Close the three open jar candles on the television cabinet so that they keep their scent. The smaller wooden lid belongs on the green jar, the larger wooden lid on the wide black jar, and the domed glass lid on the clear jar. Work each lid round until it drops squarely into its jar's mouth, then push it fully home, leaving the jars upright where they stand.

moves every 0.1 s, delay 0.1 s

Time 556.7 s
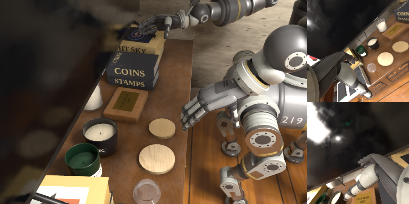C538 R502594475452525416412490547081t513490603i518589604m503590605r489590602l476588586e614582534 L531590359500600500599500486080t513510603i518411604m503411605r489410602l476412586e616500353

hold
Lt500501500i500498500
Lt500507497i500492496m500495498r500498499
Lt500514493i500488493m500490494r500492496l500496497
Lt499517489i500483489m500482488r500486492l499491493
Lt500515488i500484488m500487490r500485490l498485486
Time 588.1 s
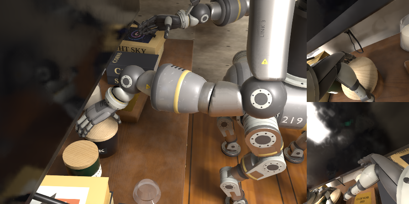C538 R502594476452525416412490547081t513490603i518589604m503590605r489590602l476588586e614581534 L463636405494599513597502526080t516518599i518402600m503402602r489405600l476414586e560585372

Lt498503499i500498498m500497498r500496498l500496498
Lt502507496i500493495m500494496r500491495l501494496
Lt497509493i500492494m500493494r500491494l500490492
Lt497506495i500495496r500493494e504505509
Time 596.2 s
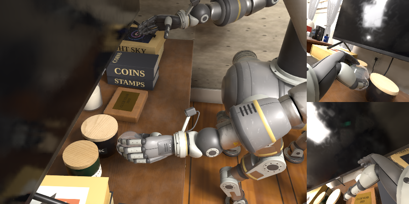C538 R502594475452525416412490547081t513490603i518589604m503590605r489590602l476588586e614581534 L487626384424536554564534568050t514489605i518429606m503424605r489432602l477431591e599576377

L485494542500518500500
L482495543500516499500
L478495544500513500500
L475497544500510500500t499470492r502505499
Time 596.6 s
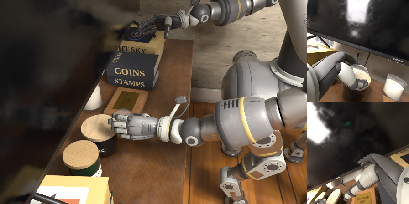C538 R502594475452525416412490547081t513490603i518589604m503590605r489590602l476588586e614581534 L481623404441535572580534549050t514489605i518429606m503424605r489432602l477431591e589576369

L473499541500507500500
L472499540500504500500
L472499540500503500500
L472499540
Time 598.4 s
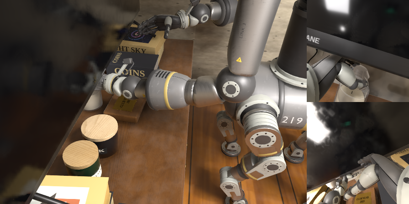C538 R502594475452525416412490547081t513490603i518589604m503590605r489590602l476588586e614581534 L445622456453535581587535535050t514489605i518429606m503424605r490432602l477431591e553593397

hold
hold
hold
L500501500500501501500
L500504501501501501500
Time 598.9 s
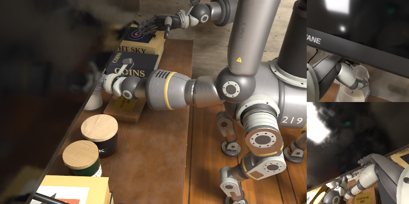C538 R502594475452525416412490547081t513490603i518589604m503590605r489590602l476588586e614581534 L445622456453535581587535535050t514489605i518429606m503424605r490432602l477431591e553593397

L500505501502500501500
L501504501501496501500
L501505501500493500500
L501506501500492500500
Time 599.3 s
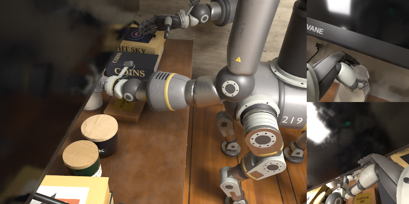C538 R502594475452525416412490547081t513490603i518589604m503590605r489590602l476588586e614581534 L445624456450533580585536539050t514489605i518429606m503424605r490432602l477431591e553594399

L500507500500493500500
L501509500
L501510500
L500512500t496470492
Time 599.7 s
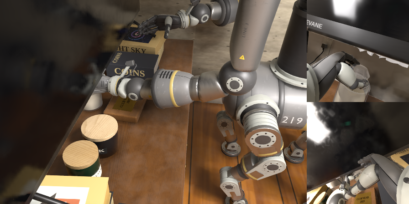C538 R502594475452525416412490547081t513490603i518589604m503590605r489590602l476588586e614581534 L445625456443532576581536545050t516489605i518429606m504424605r490432602l477431591e556595406

L500513501
L500515501t499470492i498516498r499504500
L500517500
L500501500499500498500
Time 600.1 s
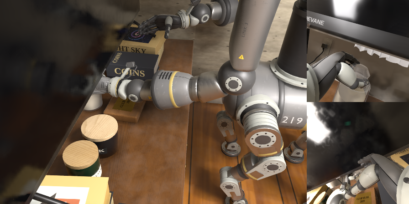C538 R502594475452525416412490547081t513490603i518589604m503590605r489590602l476588586e614581534 L445626456443531576581538545050t518488604i519428606m505423605r491432602l477431591e556595407

hold
R499500500
hold
hold
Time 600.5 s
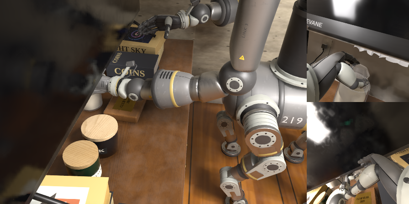C538 R502594475452525416412490547081t513490603i518589604m503590605r489590602l476588586e614581534 L445625456443532576581537545050t517488604i518428605m504423605r489432602l476431591e556595407

hold
L501501500500500498500
L501500500
L500500500t501471492i499517498
hold
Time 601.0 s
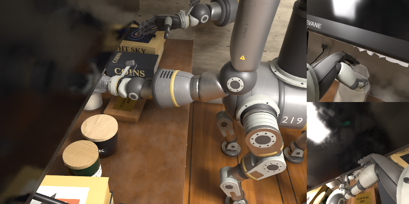C538 R502594475452525416412490547081t513490603i518589604m503590605r489590602l476588586e614581534 L445625457443533576581537545050t515488604i518428605m504423605r489432602l476430591e557595407

hold
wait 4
L500503501t501485498i499508500m500506500r501502500
L500504501t501500500i500501500m500501500r500501500l500500501
Lt500501500i500499500m500499500r500499500l500499500
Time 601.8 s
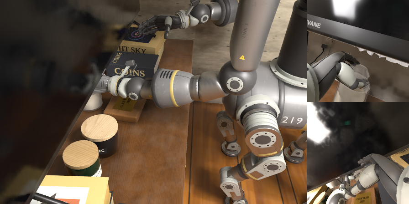C538 R502594475452525416412490547081t513490603i518589604m503590605r489590602l476588586e614581534 L445625457443533576581537545051t516488605i518428605m504423605r489432602l476430591e557595407

hold
Lt499500500i500499500m500499500r500498500l500498499
Lt499501500i500499500m500499500
L500502500t499505500i500495500m500495500r499494500l500495500
Lt497512499i499491500m499491500r499489500l501491499
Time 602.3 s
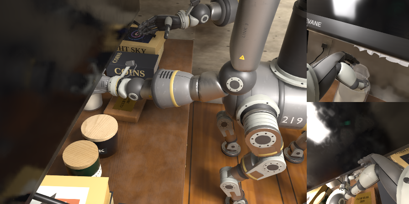C538 R502594475452525416412490547081t513490603i518589604m503590605r489590602l476588586e614581534 L445626457443533576581536545055t517490604i519425605m504420605r489429602l476428591e557595407

Lt495518499i499489500m499489500r500485499l501490497
Lt494521497i499490499m500489498l501491496
Lt494519495i500492498m500491496r501492500l500492496
Lt498507498i500497499m500495497
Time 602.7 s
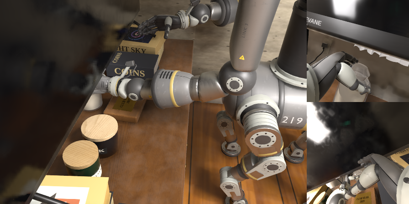C538 R502594475452525416412490547081t513490603i518589604m503590605r489590602l476588586e614581534 L445626457444533576582536545080t513507604i518413605m503409605r489415602l476418589e557595407

Lt501498501m500499499l500498499
Li500502500m500502501l500499500
Lt501495502i500502501m500503502e503500507
Lm500503502
